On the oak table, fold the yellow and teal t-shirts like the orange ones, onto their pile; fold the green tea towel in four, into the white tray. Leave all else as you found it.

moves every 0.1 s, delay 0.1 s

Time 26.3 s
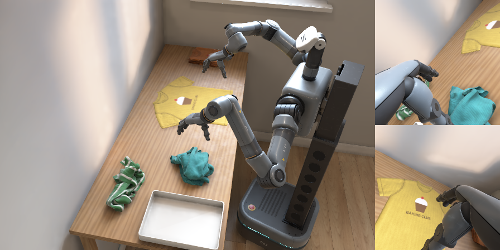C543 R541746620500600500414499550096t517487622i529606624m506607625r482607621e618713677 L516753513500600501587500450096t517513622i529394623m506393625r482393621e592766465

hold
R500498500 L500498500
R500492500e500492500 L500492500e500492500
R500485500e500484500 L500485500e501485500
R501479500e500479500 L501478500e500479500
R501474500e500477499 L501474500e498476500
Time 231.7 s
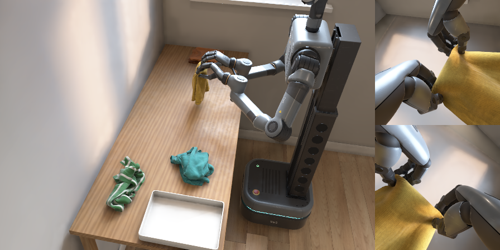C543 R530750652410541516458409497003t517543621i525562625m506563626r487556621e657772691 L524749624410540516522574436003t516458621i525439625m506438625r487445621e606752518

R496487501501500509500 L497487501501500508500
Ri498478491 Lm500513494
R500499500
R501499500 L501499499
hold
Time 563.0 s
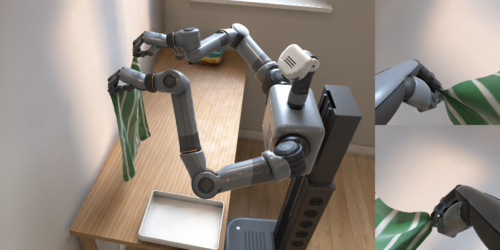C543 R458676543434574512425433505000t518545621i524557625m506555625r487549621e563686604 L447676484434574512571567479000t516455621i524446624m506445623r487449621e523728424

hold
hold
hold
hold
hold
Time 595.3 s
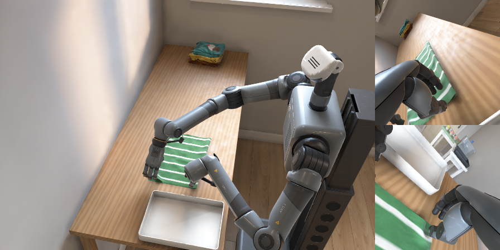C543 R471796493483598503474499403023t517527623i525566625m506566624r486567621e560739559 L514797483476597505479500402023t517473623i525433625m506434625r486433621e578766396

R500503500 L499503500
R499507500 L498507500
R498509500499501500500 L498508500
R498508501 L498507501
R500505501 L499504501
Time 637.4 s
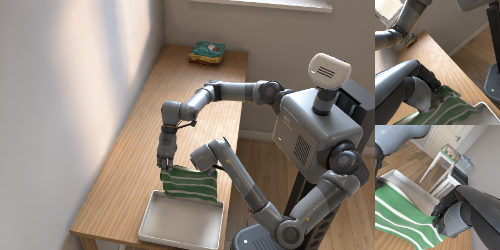C543 R491757470499600497478497403000t516544621i524557624m506558623r487553621e539736568 L531757462500600503477503403000t517459622i524442625m506443624r487448621e588747392

R503507517 L503508517
R502509514 L503509514
R501512509 L502512508
R500514503 L500513503
R500516499 L499516499
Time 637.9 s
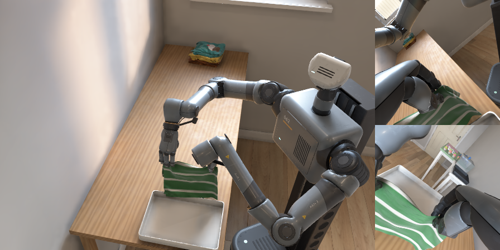C543 R492762478499600497478497403000t516544621i524557624m506558623r487553621e544738575 L533763470500600502477502403000t517459622i524442625m506443624r487448621e587750395

R499517497 L499517497
R498512495 L499513495
R498507493 L499507493
R498503488 L498503488
R497501484 L497501483
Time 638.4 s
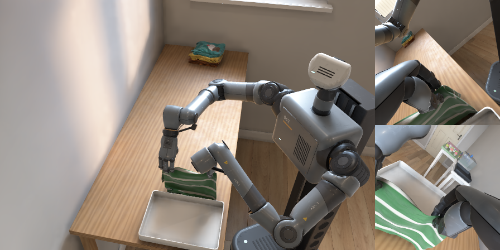C543 R491769476499600497478497402000t516544621i524557624m506558623r487553621e544740573 L532769469500600503477503403000t517459622i524442625m506443624r487448621e589752394

R496501481 L496501481
R496501480 L496502481
R497503482 L497503482
R497503484501500500500 L497503483501500500500
R497504484502500500500 L497503484502500499500
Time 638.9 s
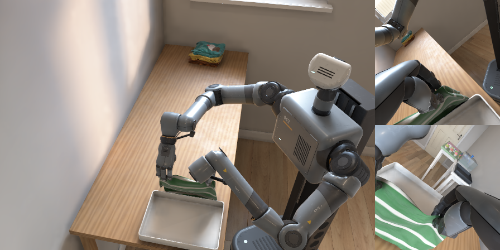C543 R489770466500600497478497402000t516544621i524557624m506558623r487553621e540742565 L530770459500600503478503403000t517459622i524442625m506443624r487448621e592752390

R498505484502500500500 L497505484502500499500
R497506484502500500500 L497506484502500500500
R497506484502500500500 L498507484502500500500
R497506485502500500500 L498507485502500499500
R497507486502500500500 L498508486503500499500
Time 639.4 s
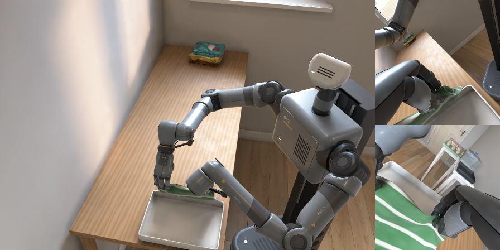C543 R488773458500600502478501402000t516544621i524557624m506558623r487553621e536743556 L528773450501600507477507403000t517459622i524442625m506443624r487448621e595752388

R498509487503500500500 L498509486
R498509487503500500500 L498509486502500500500
R498510487502500499500 L497509486503500500500
R497510487502500500500 L498511487503500499500
R497511487503500500500 L498511487502500499500
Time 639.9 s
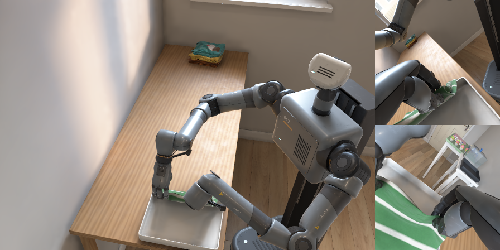C543 R486778450501600507478507403000t516544621i524557624m506558623r487553621e533744546 L527778442502599513477513403000t517459622i524442625m506443624r487448621e598754386

R498510487503500500500 L498511487502500500500
R498511487502500500500 L498510487503500500500
R498510487502500500500 L498510487503500499500
R498511487503500499500 L498511487502500499500
R498511487503500499500 L498512488502500499500
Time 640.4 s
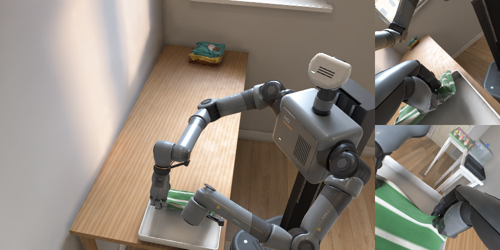C543 R485784443502599511478511403000t516544621i524557624m506558623r487553621e532744539 L526783436503598517478517404000t517459622i524442625m506443624r487448621e600755385

R497511488503500500500 L498511488503500500500
R498510489 L498510488503500500500
R499505493501500500500 L499506493
L500502498
hold
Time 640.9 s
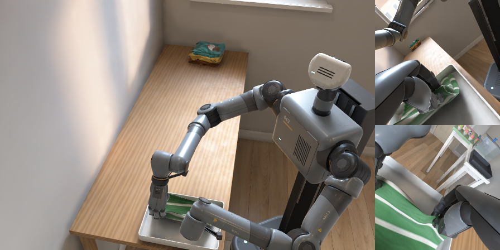C543 R484789437503599516478516404000t516544621i524557624m506558623r487553621e532744530 L525789430504598521478522405000t517459622i524442625m506443624r487448621e601756385

R500500501
hold
hold
R499503496501500500500 L499503497501499500500
R498507492502499500500 L499506493
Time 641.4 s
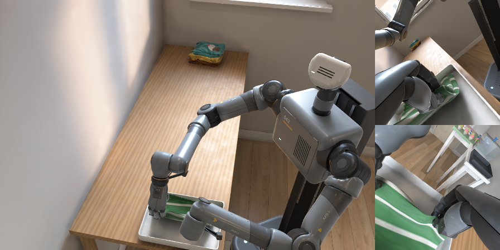C543 R484789437503599516478516404000t516544621i524557624m506558623r487553621e532744530 L525789430503598521478522405000t517459622i524442625m506443624r487448621e601756385

R497508489 L498508491502499499500
R497508489501499500500 L498509491502498499500
R497509490502498500500 L498508492502498500500
R497508490502498500500 L498508492502499500500
R498507489 L499508492502499500500
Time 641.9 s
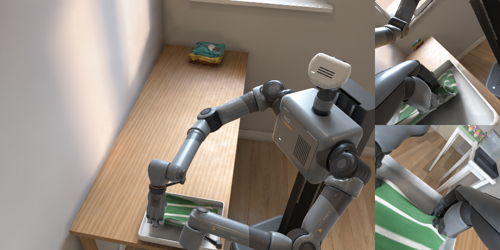C543 R483794432503598520481520404000t516544621i524557624m506557623r487553621e532743522 L523793426503597525481525405000t517459622i524442625m506443624r487447621e601757385

R498508490502499500500 L499508492502498500500
R497508490502498500500 L499509492502498499500
R498507490502498500500 L498508493502498499500
R499504494 L499505495501499500500
hold
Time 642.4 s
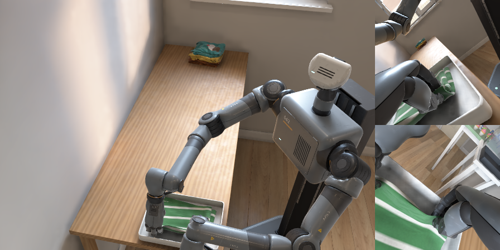C543 R482798427503597523483523404000t516544621i524557624m506557623r487553621e533741513 L522798422504596529484529406000t517459622i524442625m506443624r487447621e601757386

hold
hold
R499500500
L500500500
R500500499
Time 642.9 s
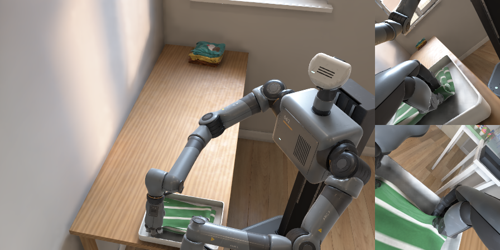C543 R481798427502597523483523404000t516544621i524557624m506557623r487553621e533741512 L523798421503596529484529406000t517459622i524442625m506443624r487447621e601757386

R500500498 L500500499
R500500498 L500501499
R499500498 L500501499
R499500498t505521490i499484494m500493497 L500501499t504472486i498519492m500509496
R500500498t504514494i499488496m500495498 L500500499t502485494i499512496m500506498r500498500
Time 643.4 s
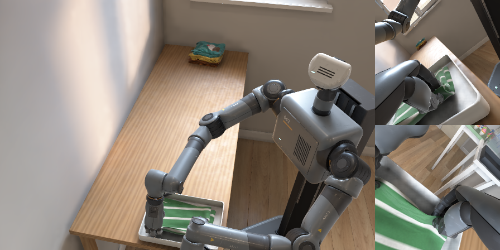C543 R481798426502597523483523404000t516544621i524557624m506557623r487553621e534741510 L522798421503596529484529406000t517459622i524442625m506443624r487447621e601757386

Rt503512496i499490497m500496499r500501500 Lt501503500i500500499m500498500r499492500
Rt502503499i500496498m500499500r500504500 Lt500509502i500496500m500496501
Rt501493502i500502500m500503501r499508500 L500500499t500510501m500496500r499493500
Rt501490502i500505500m500504501r499508500 Lt500508501r500497500
Rt501489502 Lt500503500m500499500
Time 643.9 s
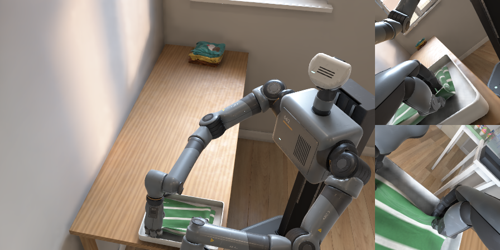C543 R481798425502597523483523404002t516540622i524557624m506559624r486558621e534741510 L522798420503596529484529406012t517467623i525439625m506439625r486439621e601757386

Rt500493501m500502500 Lt500499500
Rt500498500 Lt500499500
hold
Rt500496500i500504500m500505500r500504500 Lt500504500i500496500m500496500r500496500
R500499500t500496500m500506500
Rm500506500 Lm500497500
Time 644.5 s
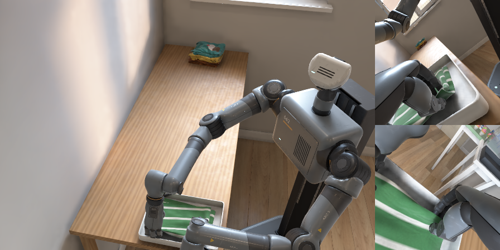C543 R481798425502597523483523404016t517530624i525563624m506563624r486564621e534741510 L522798420503596529484529406017t517470623i525437625m506436625r486437621e601757386

Rm500505500
hold
Rm500502501
hold
Rm500500501
Rm500499500
Rm500498500
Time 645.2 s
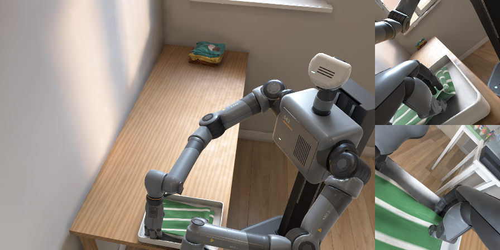C543 R481798425502597523483523404022t517528623i525565625m506567625r486566621e534741510 L522798420503596529484529406021t517472623i525435625m506435625r486435621e601757386

Rm500498500
R501500501
hold
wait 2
R500493499t500498500i500502500m500502499r500502500 L500492498t500502500i500498500m500498500r500497500
R499486497t500497500i500503500r500503500 L500485497t500503500i500497500m500497500
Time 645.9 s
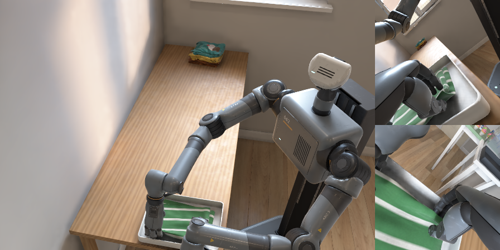C543 R481798426502597523483523404021t517528623i525565625m506566625r486566621e534741510 L522798420503596529484529406021t517472623i525435625m506435625r486435621e601757386

R500482497t500496500i500504500m500503500r500504500 L500482497t500504500i500496500m500496500r500496500
R500482499 L500482498
R500483500 L500482499
R500483500t500499500i500501500m500501500 L500482500i500499500m500499500
R500482500m500501500 L500482500
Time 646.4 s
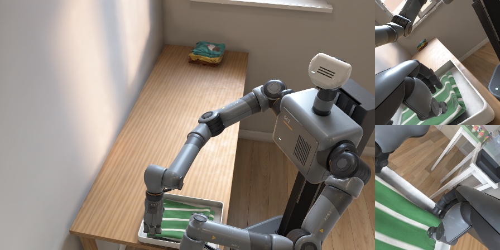C543 R481789425502597523483523404029t517524623i526570625m506569625r485570621e532737510 L522789419503596529484529406029t517476623i526430625m506430625r485430621e601754384

R500482500 L500483500
R500483500 L500483500
R500482501t500499500m500501500r500501500e496490502 L500482499t500501500r500499500
R500482501 L500482499
R500483501 L500483500
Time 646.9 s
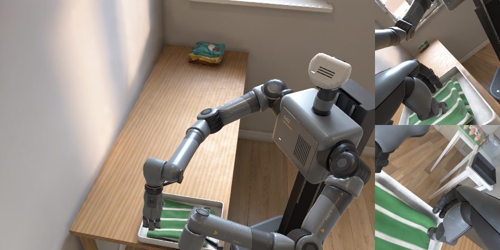C543 R481780425502597523483523404030t516524623i526570625m506570625r485570621e531734511 L522780419503596529484529406030t517476623i526430625m506430625r485430621e600752382

R501490500 L500490501
R500496500
R500500500
L500500500
R501498501t500497500i500503500m500503500r500503500 L501498501t500503500i500497500m500497500r500497500
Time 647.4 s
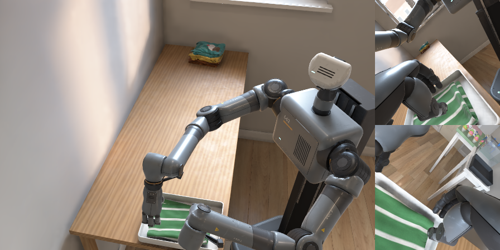C543 R481775425502597523483523404031t516523623i526570625m506571625r485571621e530732512 L522775419503596529484529406031t516477623i526430625m506430625r485429621e599751382

R502488509498503500500t500495500i501505500m500505500r500505500 L504487505498497500500t500505500i501495500m500495500r500495500
R503476517495506501500t500498500i500503500m500502500r500502500 L506476509496494500500t500502500i500498500m500497500r500498500
R504471522494507501500t500494500i501506500m500506500r499506499 L508471511495493500500t500506500i501494500m500494500r499494500e508494489
R506472523494507501500t500498500i500502500m500502500r500502499 L508472511495493500500t500502500i500498500m500498500r500498500
R506475523494508500500t500492500i501507500m500507500r499507500 L508475508495494500500t500507500i501493500m500493500r499493500
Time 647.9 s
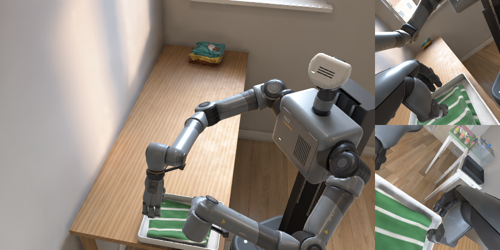C543 R482765432503599516475516404042t516518623i526576625m506576625r485576621e528733525 L525766423501597523492523403042t516482623i526424625m506424625r485424621e603749378

R505479523494508500500t500498500i500502500m500501500r500501500 L507479505496493500500t500502500i500498500m500499500r500499500
R505483524495508501500t500493500i501506500m500506500r499506500 L507482502498492500500t500507500i501494500m500494500r499494500
R507485525496508502500t501498500i500501500m500501500r500502500 L507483500499491500500t500502500i500499500m500499500r500499500
R508486525496508502500t501493500i501506500m500507500r499507500 L508484499501491500500t500507500i501494500m500493500r499494500
R509486526496509502500t500498500i500502500m500502500r500502500e506500532 L508485498502490500500t500502500i500498500m500498500r500499500
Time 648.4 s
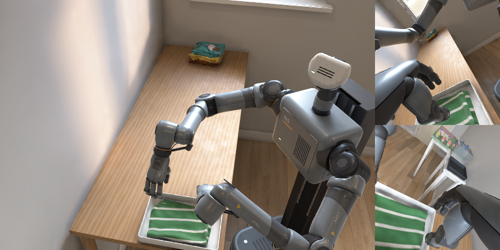C543 R486755444501600505460505408054t517512624i527582625m506582625r484582621e530736543 L528755424498598518506518402053t516488623i527419625m506419625r484418621e607747374

R510487527496509503500t500494500i501507500m500507500r499506500 L508486498502490500500t501507500i501493500m500493500r499493500
R511489527497508503500t500498500i500502500m500501500r500501500 L508486498501490501500t501502500i500498500m500499500r500498500
R512489528497508502500t500493500i501506500m500506500r499506500 L508486498501489501500t500507500i501494500m500494500r499493500
R513489528496509502500t500498500i500502500m500502500r500502500 L509487498501489500500t500502500i500498500m500498500r500498499
R513490529496509503500t500493500i501507500m500507500r499507500 L509488497502490500500t500507500i501493500m500493500r499493499
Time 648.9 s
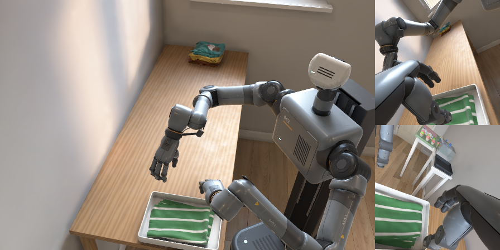C543 R490749457497600498447497415065t517506624i527587625m506587625r484587621e534736557 L532748423494598520523521405065t517494623i527413625m506413625r484413622e613748371

R514491530496509503500t500498500i500502500m500502500r500502500 L509489497502490500500t500502500i500498500m500498500r500498500
R515492530496509502500t500493500i501507500m500507500r499507500 L509491497501490500500t500507500i501493500m500493500r499493500
R516494530497508502500t500497500i500502500m500503500r500503500 L509492496501490501500t500503500i500498500m500497500r500498500
R517495532497508502500t500492500i501507500m500508500r499508500 L510493495502490501500t500507500i501493500m500492500r499493500
R516496530497508503500t500491499i501508500m500509500r499508500 L510495496502491500500t500509499i501494500m500491500r499491500
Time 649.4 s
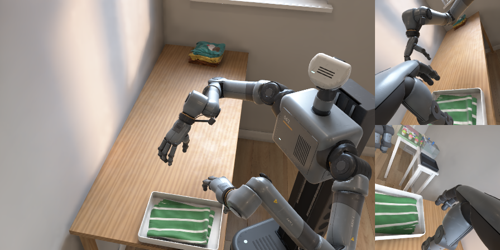C543 R498744474490599491434487426081t517498624i528595625m506595625r483595621e544736575 L537742421489597521541523412080t517502623i528405625m506405625r483405621e622748368

R510497518498505502500r499508500e517515510 L506497498501494500500r499492500
R503499506i500504499e504530489 Li500496499
Ri500501500e498535479
Re498534476
Re500532474
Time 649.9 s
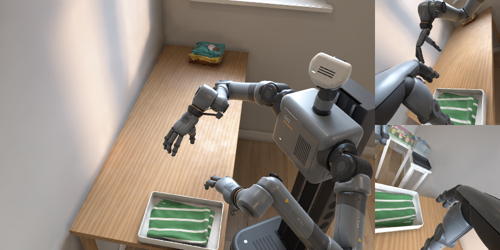C543 R502743482487598488429483432096t517489623i529604624m506604625r482604621e552750575 L539741420487597522549525417096t516511622i529398625m506396625r482396621e626749367

Re501530472
Re502528471
R501500500t500498499i500502499m500503499r500503500e503525472 L501500500
R505500509499503501500e510519487 L502500498500497500500t500502499i500495498m500497499r500497500
R510499519498505502500m500502500e518519497 L506499496500494500500
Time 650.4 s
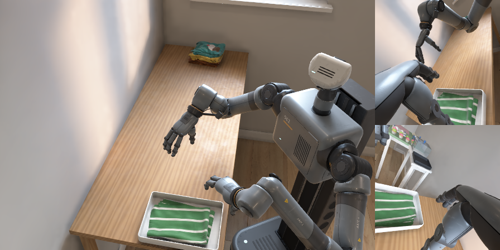C543 R503743482487598488429483432096t516489622i529603624m506606625r482606621e555764563 L540741420487597521549525417096t516511622i529398625m506396625r482396621e627749367

R513498522498505502500e522528481 L508498497501494501500m500497500
R509499514499503501500e514522478 L505498499
L501500499500499500500
hold
hold
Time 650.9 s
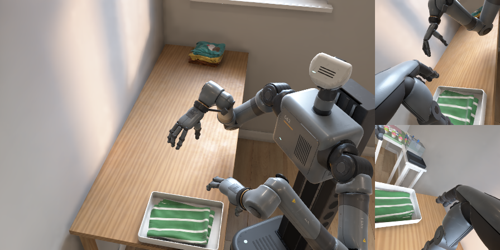C543 R507743489484598486425479437096t516488622i529602625m506607625r482607621e561772557 L542740419485597521555526420096t516513622i529398625m506392625r482393621e631749366

hold
hold
L502499500
hold
L500500500
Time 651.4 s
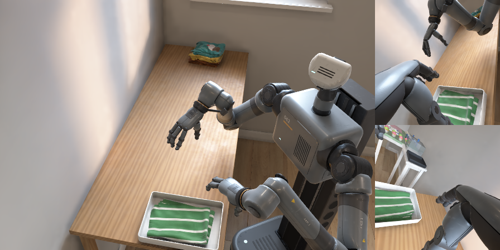C543 R506743489484598487425479437096t516488622i529602625m506607625r482607621e561772557 L542740419485597521555526420096t516513621i529398625m506393625r482393621e631749366

hold
hold
hold
hold
hold
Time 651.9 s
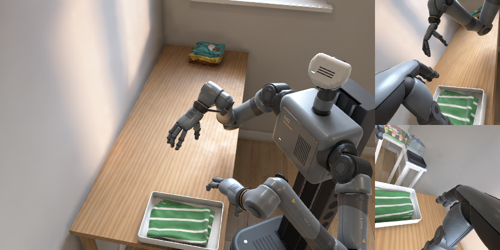C543 R506743489484598487425480437096t516488622i529602625m506607625r482607621e561772557 L542740419485597521555526420096t516513621i529397625m506393625r482393621e631749366

hold
hold
hold
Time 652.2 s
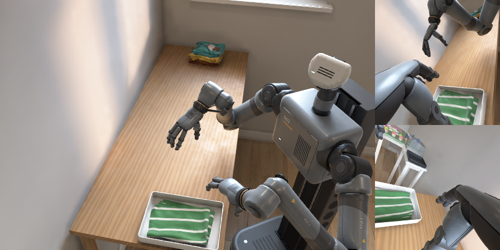C543 R506743489484598487425480437096t516488622i529602625m506607625r482607621e561772557 L542740419485597521555526420096t516513621i529397625m506393625r482393621e631749366

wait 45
Li500498499
done
